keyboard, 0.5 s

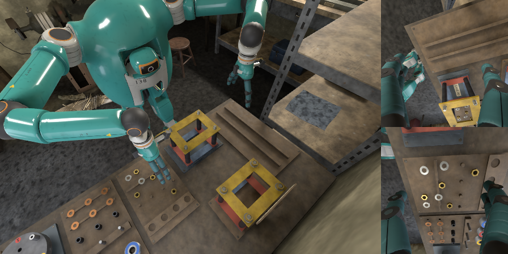R -156 590 288, 0 100 0, 61 0 -79, 126, tips 0 -75 145, 12 73 147, -12 74 147. L 177 531 572, 0 100 -1, 31 -1 -95, 126, tips 0 75 146, 12 -74 147, -12 -73 147. Base. Camera 705, -4 80 60, 100 5 0

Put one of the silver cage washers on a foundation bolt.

R> a50 f48 s17 x33 thumb 0 16 0 index 0 -20 0 middle 0 -20 0 L> r1 q34 x33 thumb 0 -16 0 index 0 20 0 middle 0 20 0
